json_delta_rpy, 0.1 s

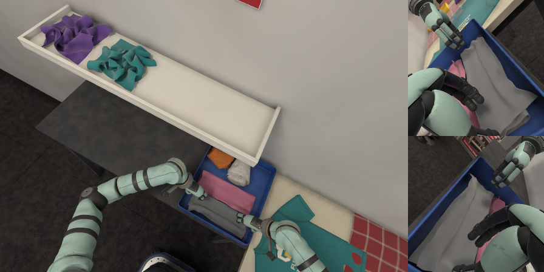R 481 -133 863, 0 3 -100, 13 99 3, 36, tips 13 13 105, 18 61 106, 3 62 106. L 488 94 863, 0 -3 -100, -12 99 -3, 37, tips 12 -13 105, 18 -62 106, 3 -61 106. Base. Camera 288 70 1776, 45 11 -89, 45 -88 12

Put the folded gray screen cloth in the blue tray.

{"right": {"position": {"x": 0.9, "y": 1.4, "z": 13.0}, "rotation": {"roll": 0.2, "pitch": -0.1, "yaw": -1.6}, "grip": 0.44, "thumb": {"thumb_x": -0.1, "thumb_y": 2.9, "thumb_z": 0.0}}, "left": {"position": {"x": 0.1, "y": -0.4, "z": 12.4}, "rotation": {"roll": -0.1, "pitch": 0.0, "yaw": 1.6}, "grip": 0.44, "thumb": {"thumb_x": 0.0, "thumb_y": -2.5, "thumb_z": 0.0}}}
